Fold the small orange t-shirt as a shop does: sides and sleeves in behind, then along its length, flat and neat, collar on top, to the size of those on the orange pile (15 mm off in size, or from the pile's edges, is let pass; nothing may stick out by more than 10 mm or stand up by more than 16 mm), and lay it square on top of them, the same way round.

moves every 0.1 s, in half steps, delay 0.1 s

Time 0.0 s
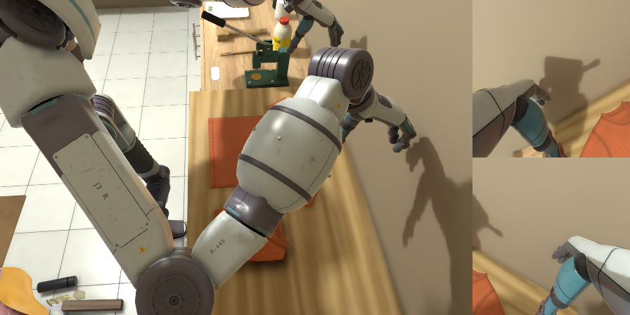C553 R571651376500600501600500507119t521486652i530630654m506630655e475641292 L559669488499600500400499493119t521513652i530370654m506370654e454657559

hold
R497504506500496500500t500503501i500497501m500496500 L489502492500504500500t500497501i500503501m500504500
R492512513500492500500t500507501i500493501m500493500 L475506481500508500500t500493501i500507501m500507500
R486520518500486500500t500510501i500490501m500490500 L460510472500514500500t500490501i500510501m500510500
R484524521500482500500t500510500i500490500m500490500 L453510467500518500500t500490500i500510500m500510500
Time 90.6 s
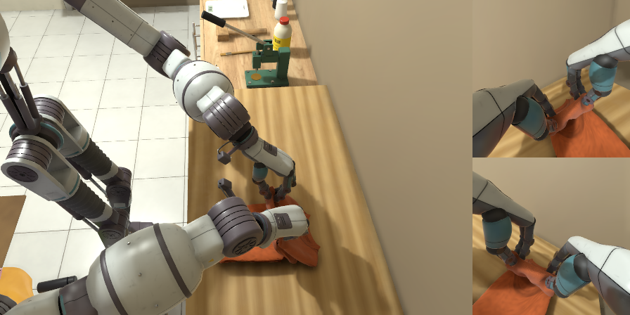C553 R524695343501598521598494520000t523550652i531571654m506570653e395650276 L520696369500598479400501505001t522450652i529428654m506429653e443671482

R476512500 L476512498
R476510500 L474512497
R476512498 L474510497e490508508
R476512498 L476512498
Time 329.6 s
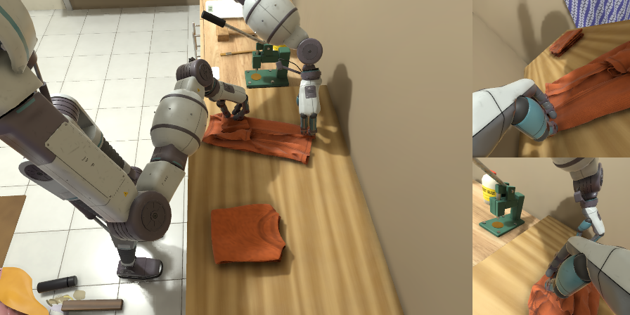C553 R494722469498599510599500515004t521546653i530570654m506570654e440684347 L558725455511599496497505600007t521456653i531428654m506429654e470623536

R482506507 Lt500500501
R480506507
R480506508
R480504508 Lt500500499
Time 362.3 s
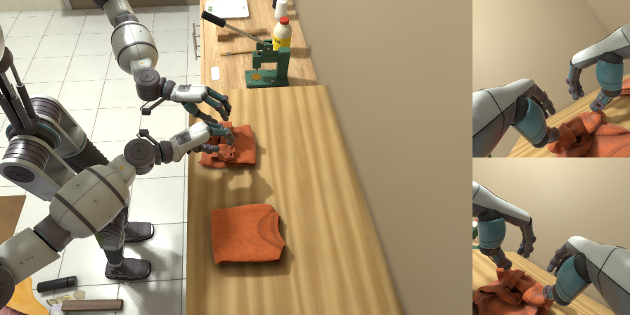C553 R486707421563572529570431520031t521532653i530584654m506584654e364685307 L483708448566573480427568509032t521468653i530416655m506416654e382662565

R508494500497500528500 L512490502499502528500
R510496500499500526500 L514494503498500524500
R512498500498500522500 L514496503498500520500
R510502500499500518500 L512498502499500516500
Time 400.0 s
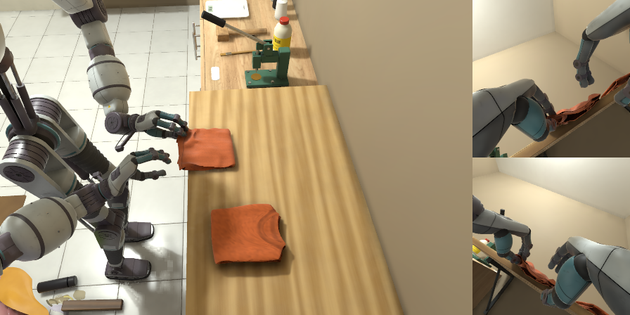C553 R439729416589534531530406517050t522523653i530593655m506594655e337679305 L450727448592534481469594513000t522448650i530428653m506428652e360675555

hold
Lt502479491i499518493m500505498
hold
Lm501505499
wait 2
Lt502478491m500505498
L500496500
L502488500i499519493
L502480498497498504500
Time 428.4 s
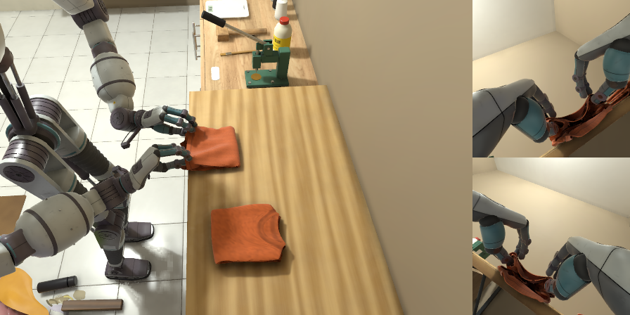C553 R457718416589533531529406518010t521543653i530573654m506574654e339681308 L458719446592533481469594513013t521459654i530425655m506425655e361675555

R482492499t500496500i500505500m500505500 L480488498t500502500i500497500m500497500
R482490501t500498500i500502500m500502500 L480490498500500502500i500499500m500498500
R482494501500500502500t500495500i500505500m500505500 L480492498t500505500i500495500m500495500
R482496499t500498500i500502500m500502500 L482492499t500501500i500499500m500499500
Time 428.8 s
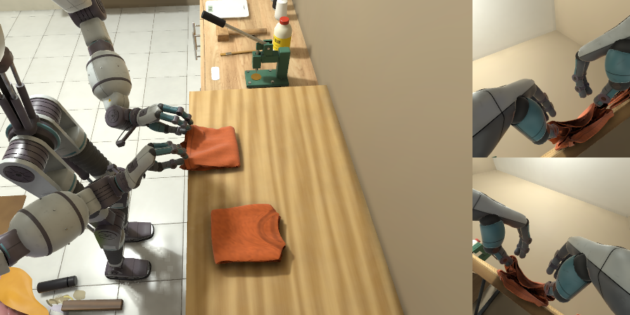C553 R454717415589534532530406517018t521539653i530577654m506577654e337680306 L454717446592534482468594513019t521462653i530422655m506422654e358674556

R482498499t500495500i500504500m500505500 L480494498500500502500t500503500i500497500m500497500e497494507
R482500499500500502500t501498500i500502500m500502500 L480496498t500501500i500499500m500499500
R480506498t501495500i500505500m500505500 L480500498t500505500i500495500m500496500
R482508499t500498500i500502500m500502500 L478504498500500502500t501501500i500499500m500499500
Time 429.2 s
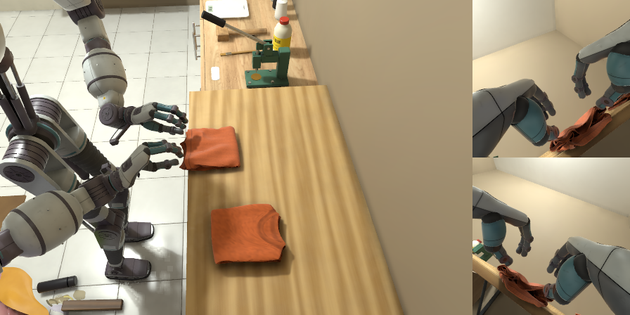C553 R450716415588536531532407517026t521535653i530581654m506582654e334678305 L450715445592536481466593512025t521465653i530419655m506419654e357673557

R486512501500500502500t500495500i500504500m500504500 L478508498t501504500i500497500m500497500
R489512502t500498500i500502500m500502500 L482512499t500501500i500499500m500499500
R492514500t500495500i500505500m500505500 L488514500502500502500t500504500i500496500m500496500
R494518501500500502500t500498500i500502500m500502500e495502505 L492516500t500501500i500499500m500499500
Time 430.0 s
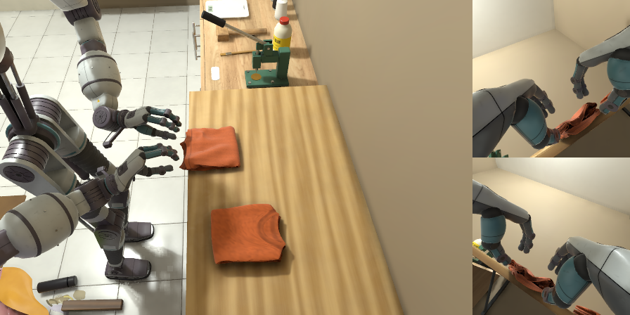C553 R446723415587538531534408518042t521527653i530590654m506589654e332678306 L444721445591538481464593513038t521471653i530413655m506413654e354674556

R508518501t500495500i500504500m500504500 L506520499500500502500t500504500i500496500m500496500
R510514502500500502500t500498500i500501500m500501500 L508520500500500502500t500501500i500499500m500499500
R514510503t500495500i500504500m500504500 L512516502500500502500t500504500i500496500m500496500
R516506503499500504500t500499500i500501500m500502500 L514510503500500502500t500501500i500499500m500499500
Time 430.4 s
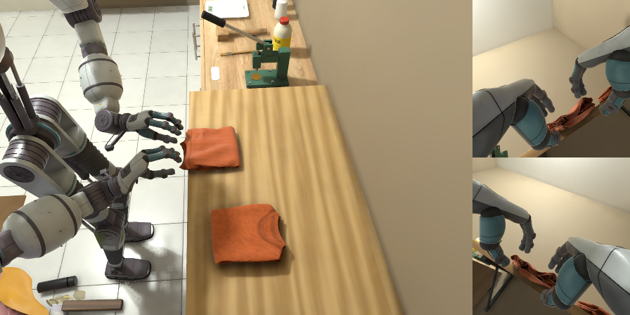C553 R447726415587539531535408518050t521522653i530593654m505593654e334680307 L445725445590539481463592512044t521474653i530410655m506410654e354675555

R520502502t500496500i500504500m500505500 L518506501t500504500i500496500m500496500
R522502502t501499500i500501500m500501500 L520504502502500502500t500501500i500499500m500499500
R524502502500500502500t501496500i500504500m500504500 L524502502501500504500t500504500i500497500m500496500
R522500502t500493500i500507500m500506500 L524502502t500507500i500494500m500494500
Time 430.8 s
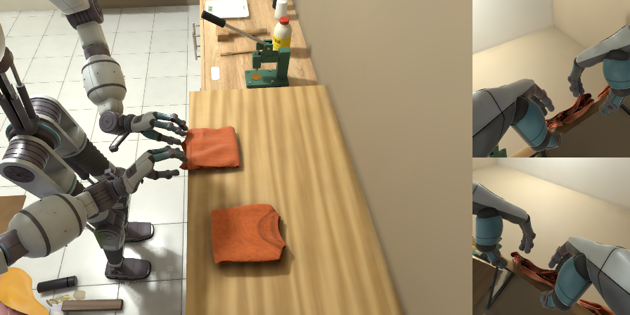C553 R451727416586540531536408518057t521520653i530596654m505597655e336681308 L448727445590539481462592512050t521477653i530407655m506407654e356676554

R514498501t500490500i500510500m500509500 L514500501t501510500i500491500m500491500
R504500501t500489500i500511500m500511500 Lt501511500i500490500m500490500
Lt500511500i500489500m500490500
L500500500t500508500m500492500
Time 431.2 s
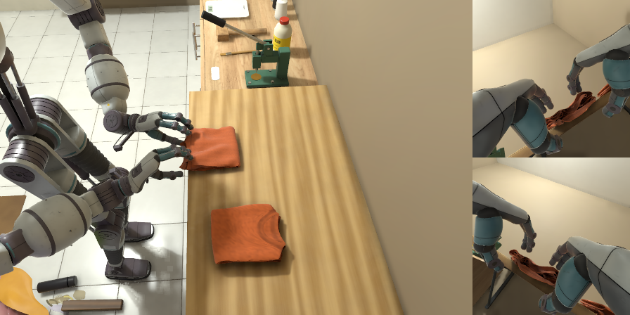C553 R455727416586541531537409518077t521510653i530607655m505607655e338682309 L452727445589541481461591513069t521487653i530397655m505397655e357676554

hold
hold
Rt500503500i500499500 Lt500499500m500501500
R502502500501500504500t500506500i500496500m500496500 L502502500500500502500t500496500i500503500m500504500
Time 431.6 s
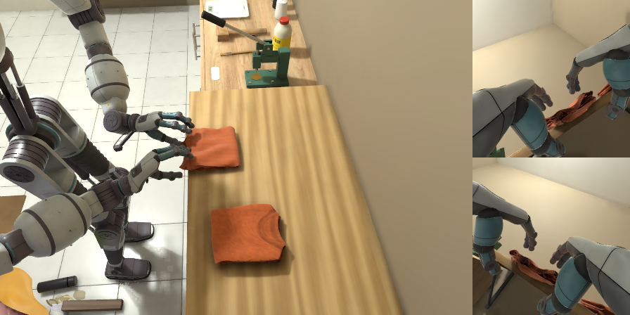C553 R454727416586541531537409518084t521506653i530610654m505611655e338682309 L452727445589541481461591513084t521494653i530390655m505389654e357676554

R506502501501500506500i500494500m500495500e491500504 L504502501499500506500t500496500i500504500m500505500
R508502501499500508500m500495500e491500504 L506504501499500508500t500496500i500504500m500505500
R506506499498500510500t500503500m500499500e491498502 L508506501498500510500t500498500i500501500m500501500
R506508499500500512500t500508500i500496500m500498500e489500504 L508508501500500512500t500489500i500507500m500504500
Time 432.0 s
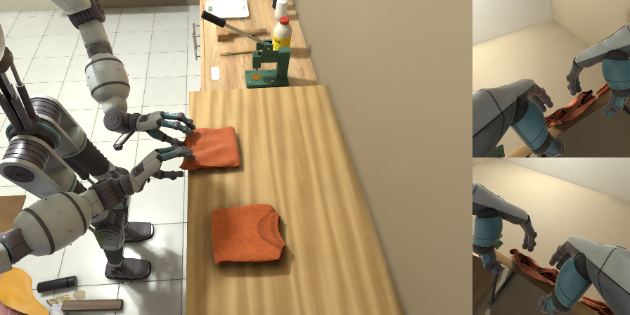C553 R456728416584545531542411518073t521511653i530605654m505606655e337682310 L453728446587545481457589512075t522490653i530394655m505395655e358675554

R508506501500500512500t500500501i500499500e488502508 L508508500500500512500t500499500i500502500m500501500
R506510501500500512500t500498500e486502510 L504512499497500514500t500494500i500504500m500503500
R508508500498500512500t500496500 L506510501498500512500t500504500i500498500m500499500
R504512501498500512500i500501500 L504512501500500512500
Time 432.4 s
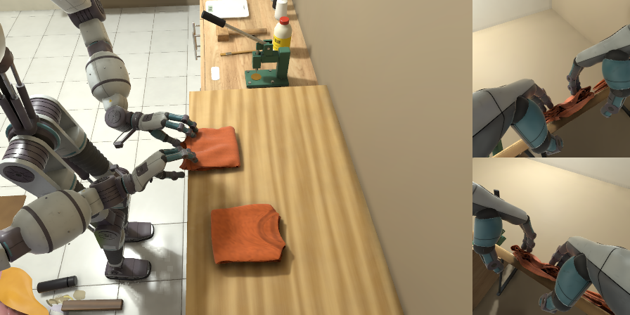C553 R457730417579553531549415518071t521513653i530603654m505605655e334682311 L454731446583553481449585511066t522484654i530398655m506397655e358675555

R502510500500500510500 L504512501500502510500
R502510500500500508500 L504510501498500510500
R502508500499500508500 L502508500499500508500
L500504498
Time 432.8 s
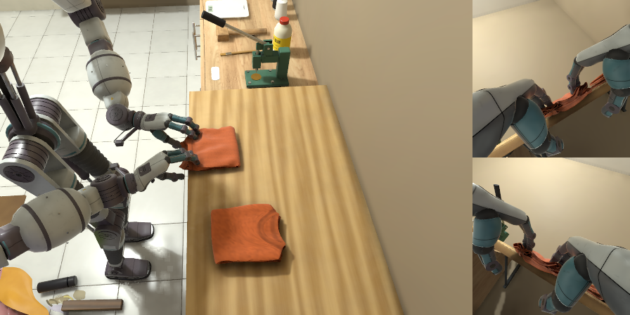C553 R458733417575558531555419519072t521512653i530604654m505605655e332682313 L455734446578559480442581510072t521488654i530396655m506396655e358674556

R500502500
L500502500
hold
hold
R500500500
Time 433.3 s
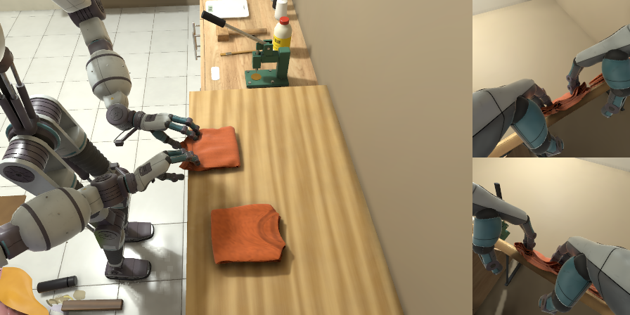C553 R458733417574560530556420519072t521512653i530604654m505605655e331683314 L455734446578559480442580511072t521488654i530396655m506395655e358674556

Lm501500500
L502502500502500500500
R500502500 Li499500500
R498502500 L498502500i499501499
R496502499i499500500 L494500499m500501500
R492500499 L490500498
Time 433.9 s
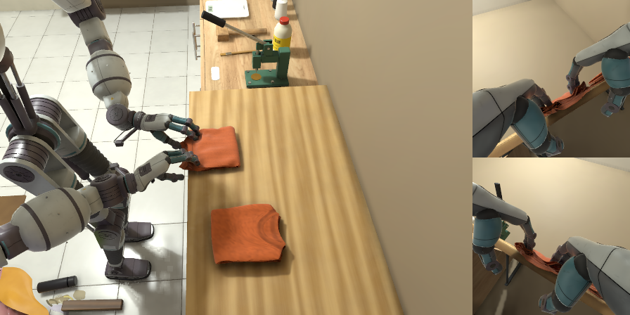C553 R457734417574560530556420519072t521512653i530605654m505605655e331682313 L454734446578559480442580511072t521488654i529396654m506395655e358674556

R488500498 L490500500
R488500500m501500500 L488500500m499501500
R488500500i500499501 L486500499
R486500499 L486502499
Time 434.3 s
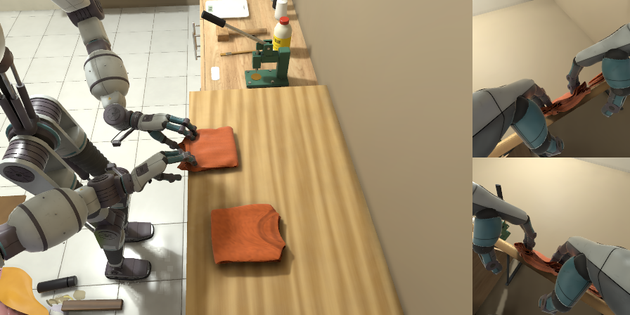C553 R455734416574560530556420519072t521512653i529605654m506605655e330682313 L452734446578560480441580511072t522488654i529396654m506396655e356674556

R486500499i501498500m500499500 L488502498i501500501
R486500499 L488500498
R486500497 L486500499
R488500498 L488500500
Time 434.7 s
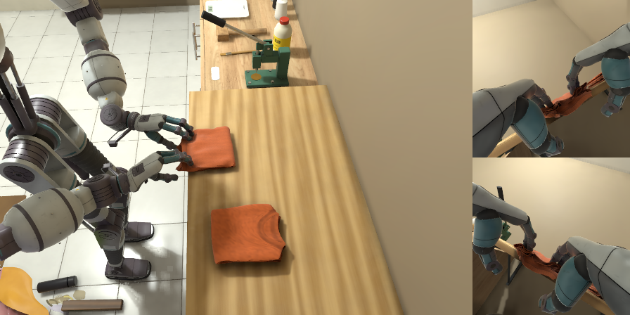C553 R452734416574560530556420519072t521512653i530604655m506604655e329680312 L449734445578560480442580511072t521488654i530395655m505396655e355674556

R492500500 L490500498i500501500
R494500501 L492500499
R494500499i500501500
L498500500i500501500
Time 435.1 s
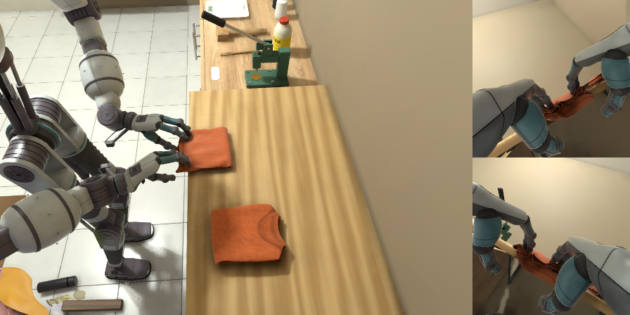C553 R450734416574560530556420519071t521512653i530603655m506604655e328680311 L447734445578560480441580511072t522488654i530396655m505396655e354674556

hold
Li500501500m501500500
hold
Rt500502500i500499500m500498500 Lt500499500i500502500m500502500
R502500502501500496500m500499500 L502502502500500498500t500498500i500501500m500501500
R504500503501500492500t500509500i500495500m500497500 L504502503501498492500t500491500i500505500m500503500
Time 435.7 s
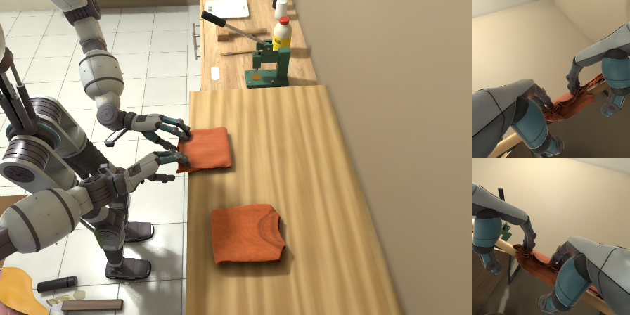C553 R450734416575559530556420519071t521513653i530604655m506604655e328679311 L447734445578559480442580511071t522488654i530397655m506397655e354674556

R506500501502500490500t500503500i500498500 L506502501500498488500t500498500i500503500m500503500
R508502500500500488500t500503500i500495500m500495500 L506502499500500488500t500497500i500505500m500505500
R506502501501500486500t500501500i500498500m500499500 L506500501502500488500i500502500m500501500
R506500501503500486500t500510499i500493499m500497499e515508505 L504502501503500486500t500491499i500506499m500502499
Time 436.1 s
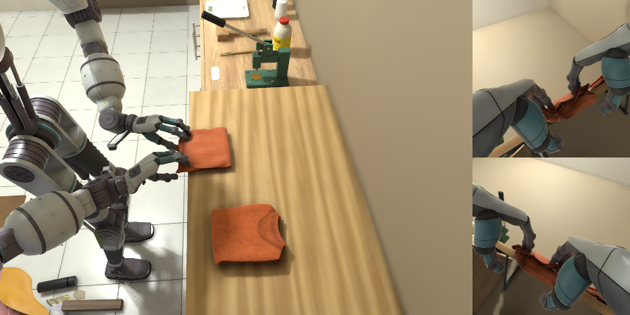C553 R451733416579552531549415519062t521517653i530600655m506600655e332680310 L448734445583553481449585511062t522483654i530401655m506400655e354675555

R504500501503500486500t500501500i500498500m500497500 L504500501501500486500t500500499i500502500m500502500
R504500501501502486500t500502500i500496500m500495500 L504500501501500486500t500499500i500504500m500505500
R504500501500500488500t500501500i500495500m500495500 L504500499500500488500t500498500i500505500
R504500501500500490500t500503500m500495500 L504498499500500490500m500505500
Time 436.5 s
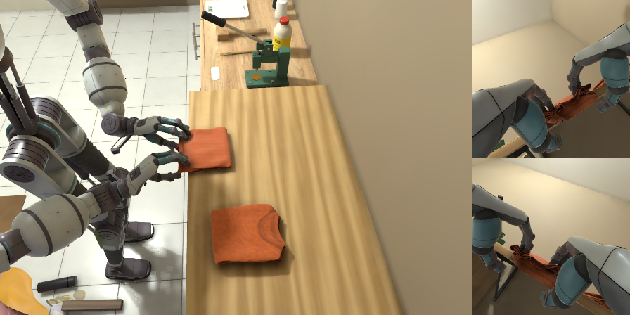C553 R452733416585543531540410517053t521521653i530595655m506596654e335682311 L449734446588544482458590512056t521480653i530404655m506404654e355677553

R504498499500500490500t500503500i500495500m500495500 L504496501502500490500t500496500i500505500m500505500
R502496500501500492500t500503500i500496500m500495500 L504498501501500492500t500496500i500505500m500505500
R502496500501500494500t500503500i500496500m500495500 L502496500501500494500i500505500m500505500
R502496500501500496500t500504500i500495500m499495500 L502494500501500496500t500497500i500505500m500505500
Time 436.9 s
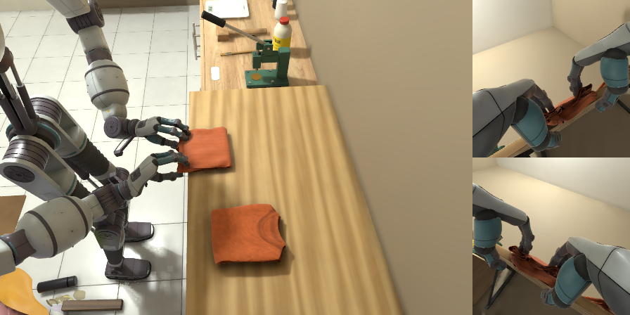C553 R453732416587537531534407517044t522525653i530589654m506589654e338683311 L450733445591538482464592513045t522475653i530411655m506410654e357678551

R502494500m499496500 L502494500t500497500i500505500m500505500e508498501
R500492500t500504500i500495500m500495500 L502494500t500496500i500505500m500505500e507498503
R500492500t500504500i500496500 L500494500t499496500i500504500m500504500
R500494500t500504500i500495500m500496500 L498494500500500500500t499496500i500504500m500505500
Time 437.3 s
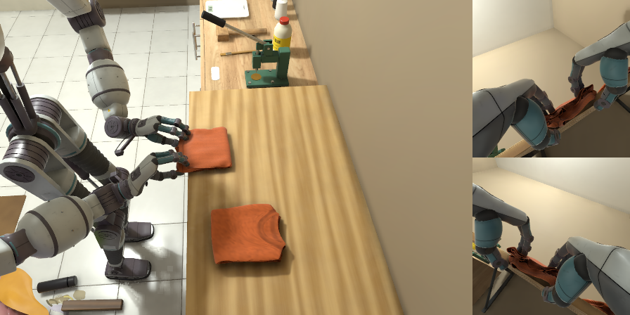C553 R453730416588536531532407517036t522528653i530585655m506584655e339683311 L451731446591537482465593513036t522472653i530416655m506415654e358678552

R502492500t500504500i500496500m500496500 L502490500t500496500i500504500
R500494500t500504500i500495500m500496500 L502492500t500496500i500505500m500505500
R500492498t500504500m500496500 L500492500t500496500
R502490498t499504500i500496500m500496500 L500492500t500496500i500504500m500504500
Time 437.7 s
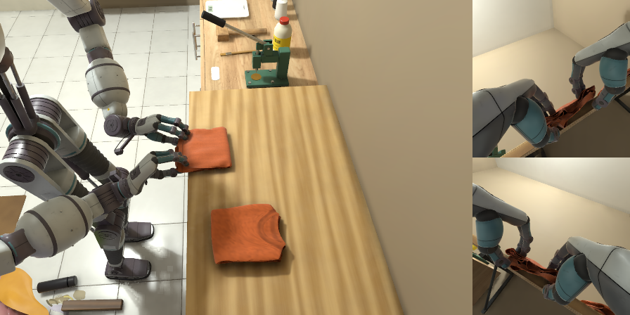C553 R453729417588536531533407517024t522534653i530579655m506579655e339683310 L451729445591537482465593513025t521467653i530422655m506421655e358677552

R502490500t499504500i500496500m500496500 L500490500t500495500i500504500m500504500
R502490500t500505500i500495500m500496500 L502490500t500495500i500505500m500504500
R502490500t500505500i500494500m500494500 L502490500t500495500i500506500m500505500
R502492500t500505500i500494500m500494500 L502492500t500495500i500506500m500505500
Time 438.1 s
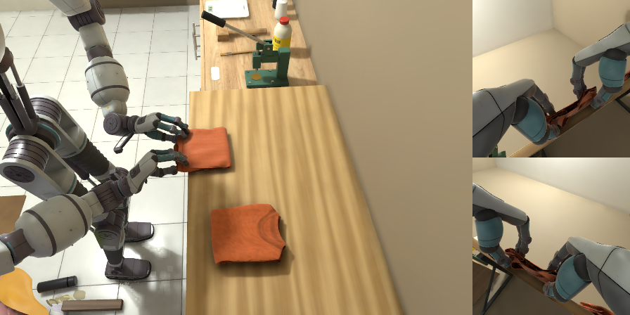C553 R454727417588536531533407517014t521539653i530574655m506574655e338682310 L451727446591537482465593513015t522462653i530426655m506426655e357677553

R500494500t500505500i500494500m500494500 L500494500t500494500i500507500m500506500
Rt500505500i500493500m500494500 L500498500t500494499i500507499m500506499
Rt500506499i500493499m500494499 Lt499494500i500508499m500506500
Rt500503499i500492498m500493499 Lt499498499i500508498m500506499
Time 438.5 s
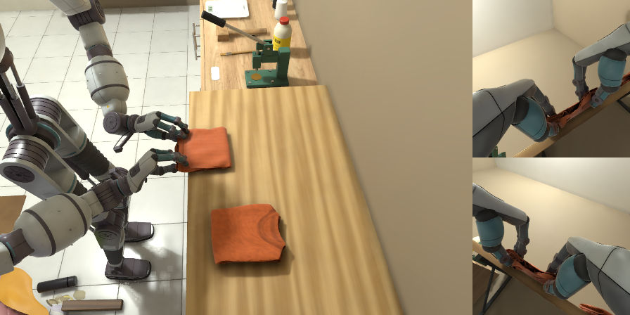C553 R454726417588536531533407517006t521541654i530568656m506567656e338682309 L451726446591537482465593513006t522458654i530432656m506432655e357676554

Rt501511497i499492497m500496498 Li499503499m500506499
Rt502523493i499485494m501493496 Lt501487497i499509497m500504498
Rt503534488i498479491m501490494 Lt502474492i499516494m500506496
Rt504535486i498478490m501489494 Lt503465487i499523490m501510494
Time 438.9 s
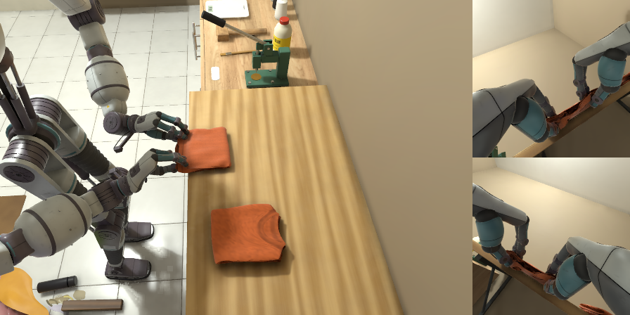C553 R454726417588536531532407517004t521541654i531565655m506566655e338682309 L451726446591537482465593513004t522459654i530434656m506435655e357676554

Lt503465486i498524489m501511494
Ri493482492m501488494
Ri495481491
Rt504534487
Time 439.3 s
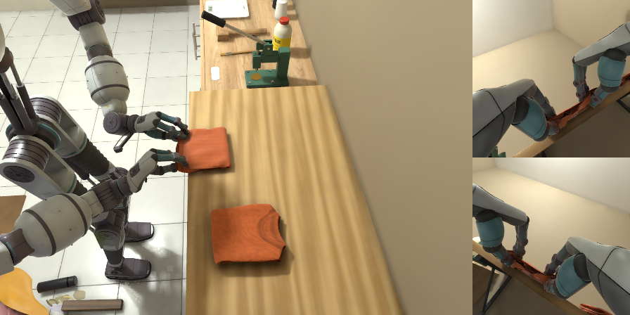C553 R454725417588536531532407517000t521543654i536561654m505566655e338682309 L451726446591537482465593513002t522457654i530435656m506435655e357676553

Rt504533487i492483492
hold
hold
Ri493481491m502487494
hold
Ri494481491
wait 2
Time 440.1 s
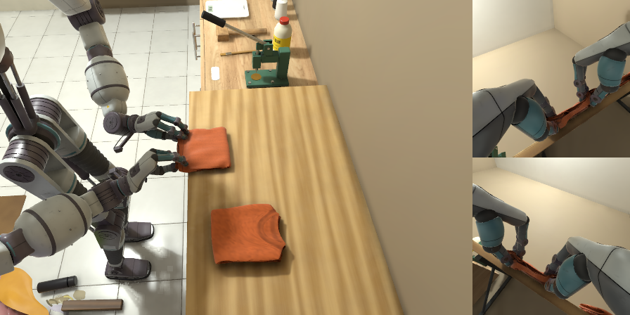C553 R454726417588536531532407517000t520544653i532562655m506566656e338682309 L451726446591537482465593513002t522457654i530435656m506435655e357676553

Ri499479490
hold
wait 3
R502490498498500502500 L502490500500500502500
R502480498497500506500 L502480500499500504500
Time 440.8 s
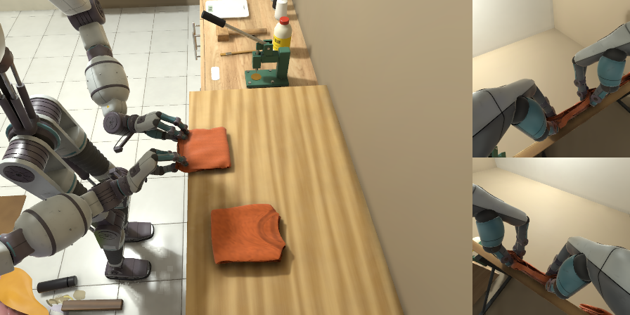C553 R454725417588536531533407517000t518544653i529563655m506566655e338682309 L451726445591537482465593513002t522457654i530435656m506435655e357676553

R504474499499500508500 L504474501499500506500
R504472501500500508500 L504472503499500508500
R506468501499500508500e476492500 L506468503499500508500
R506466499498500510500 L506466501500502510500
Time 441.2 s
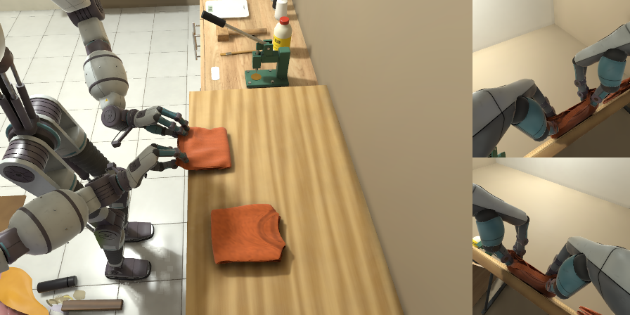C553 R455720417585542531538409518000t518544653i529563655m506566655e336681308 L452721446589541481460591512002t522457654i530435656m506435655e357674556

R508464500500500512500 L508464501500502512500
R510466502499500514500 L510464502500500512500
R514462501499502514500 L514462503499500514500
R516462501499502514500 L516462503499500514500
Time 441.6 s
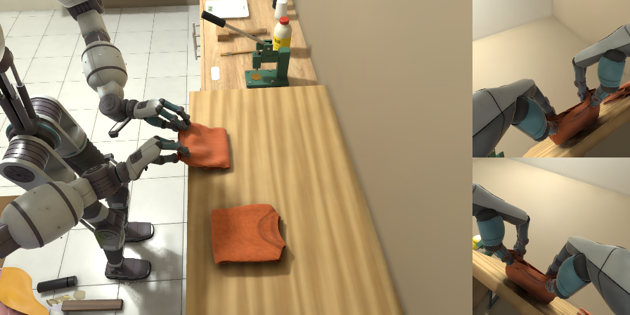C553 R457713417581550531546413519000t518544653i529563655m506566655e330679309 L454713446585549481452587512002t522457654i530435655m506435655e356670560

R520460502497500516500e440510562 L520462504497500516500
R522462500497500516500e426516592 L522462502497500516500
R520468500499500514500e443516589 L520466502499500514500
R518470501500500510500e479512547 L516474503500500512500
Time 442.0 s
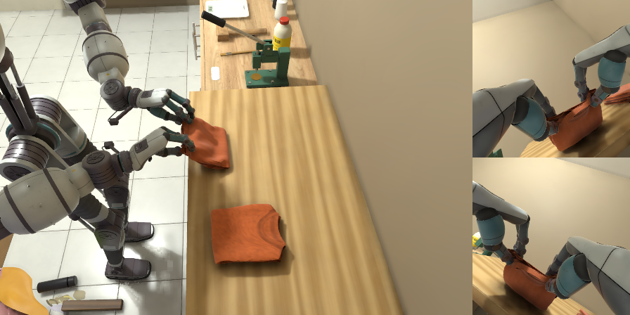C553 R461706417575559530556420519000t518544653i529563655m506566655e317681322 L458706446578559480442581511002t522457654i530435655m506435655e358667563

R518470499500500508500e530506483 L518476503500500510500
R521474498500502512500e574500428 L520476500500500512500
R525470499499500516500e609494404 L527468499499500516500
R529466499498500520500 L530464502499500518500
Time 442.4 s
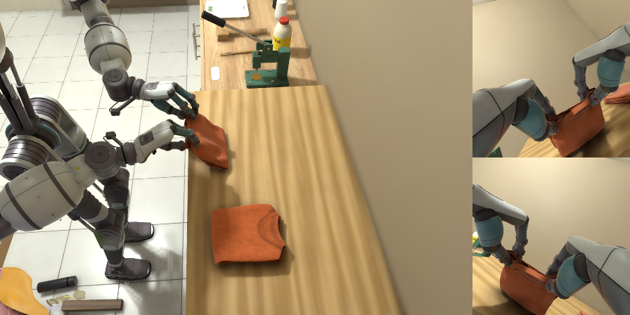C553 R464700417570564530562424519000t518544653i529563655m507565655e322683321 L461702446574565480436576511002t522458654i530435655m506435655e361665565

R532470502496500522500 L532466504499500518500
R535470500496500520500 L534468502498500520500e545486508
R535468498498500520500 L536466501498500520500e553484508
R535470496498500520500 L535468498499500518500
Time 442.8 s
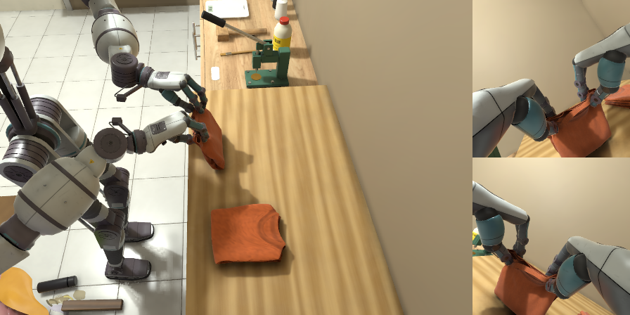C553 R472693417559575529573435520000t518544653i529562654m507565655e347682305 L469694446563575479425565510002t521458654i530435655m506435655e368663567

R534472494499500518500 L533472498499500518500
R530472493499500516500 L529472497499500518500
R523472494499498516500 L523472496499500516500
R520476492499500516500 L520474493499500514500
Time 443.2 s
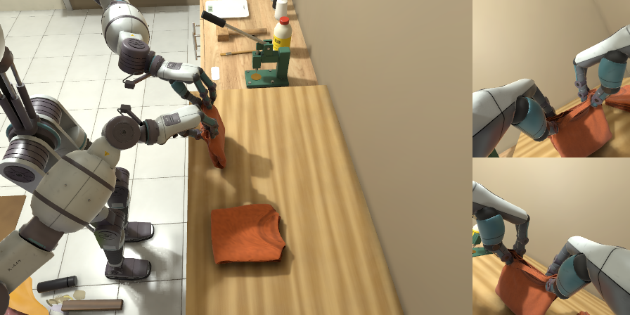C553 R478687416549583528581445521000t518544653i529562654m507565655e366680300 L475688445552583478417555509002t521458654i530435655m506435655e379660567

R519478487497500514500 L518478489500500512500
R515478483498500512500 L515478483500502512500
R514480478500500510500e538474472 L512480480500502510500
R513484476500500508500 L510484479500500510500
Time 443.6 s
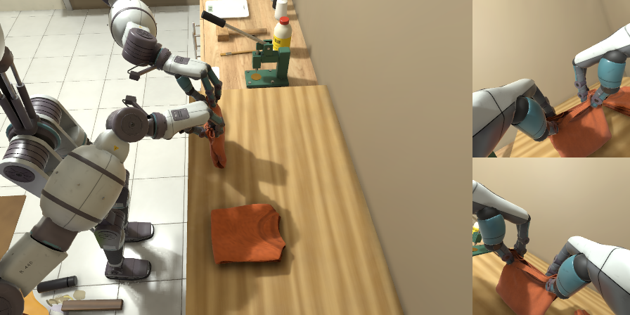C553 R481683414540587528586454521000t518544653i529562654m507565655e377676296 L478683442544587478412547509002t521458654i530435655m506436655e387660565

R508486477499500508500 L508486479499500508500e536506482
R505488483499500506500 L505488485499500506500e527502489
Le511500494
hold
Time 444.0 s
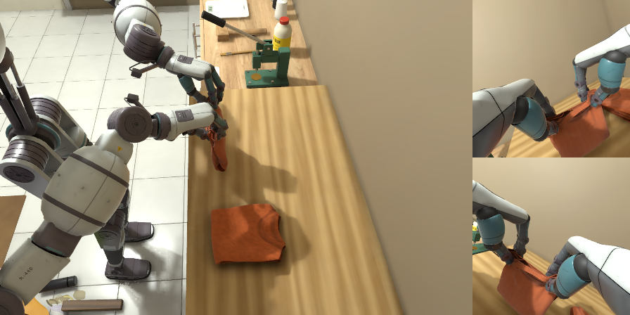C553 R483680409536589528588458522000t518544653i529562654m507565655e382671291 L480681438539589477410542509002t521458654i530435655m506436654e394661562

L500500502
hold
hold
hold
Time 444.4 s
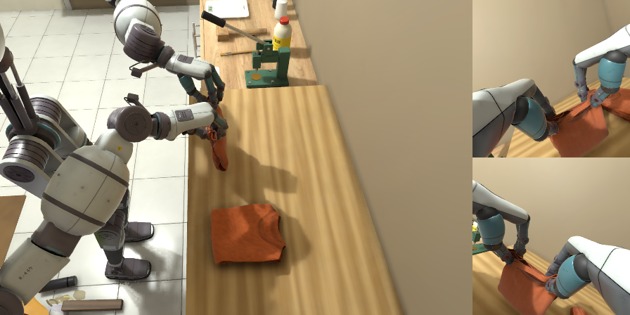C553 R482680410536589528588458522000t518544653i529562654m507565655e382671291 L480681439539589477410542509002t521458654i530435655m506436654e395661561

hold
hold
hold
hold
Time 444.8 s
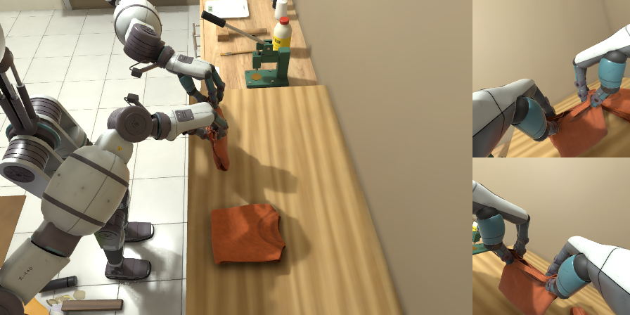C553 R482680410536589528588458522000t518544653i529562654m507565655e382671291 L480681438539589477410542509002t521458654i530435655m506436654e395661561

hold
R500498498 L500498500
R501496492500500502500 L501496494
R501494484 L501494486
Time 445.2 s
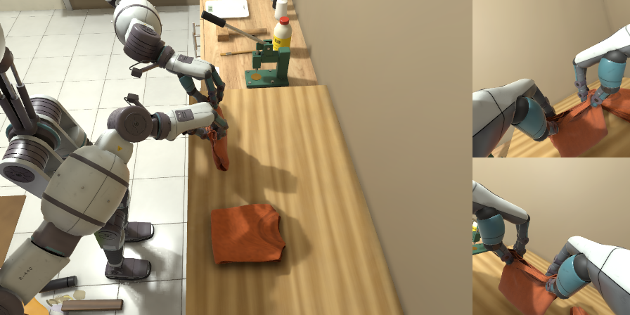C553 R483680409536589528588458522000t518544653i529562654m507565655e382671291 L480681438539589477410542509002t521458654i530435655m506436654e395661561

R502492478499500504500 L502494480501498504500
R501492474 L502492476
R504490468499500504500 L504490470499500504500
R502492466499500506500 L502490468499500506500
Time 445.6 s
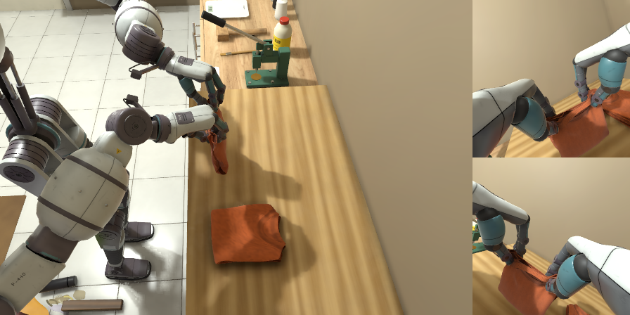C553 R483679405534590527589460522000t518544653i529562654m507565655e382667287 L480680434538590478409540508002t521458654i530435655m506436654e398664557

R503490464501500506500 L501488464501500506500e537514464
R503492460501500506500 L501490462501500506500e538514460
R504494456499500508500 L504494458501500506500e537518456
R503496452499500508500 L502496456499500508500e535520452
